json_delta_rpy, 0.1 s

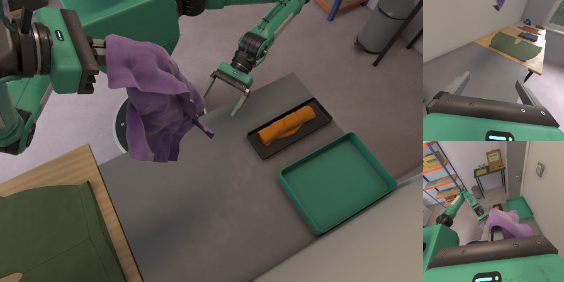R 572 -74 1430, 2 85 -52, 100 -6 -5, 2. L 480 131 1002, 40 -81 -42, -90 -44 0, 106. Base. Camera 899 -113 1767, -38 19 -91, 49 87 -2

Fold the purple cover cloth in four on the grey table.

{"right": {"position": {"x": -0.1, "y": -0.2, "z": 0.9}, "rotation": {"roll": 0.1, "pitch": -0.5, "yaw": 0.3}, "grip": 0.00}}
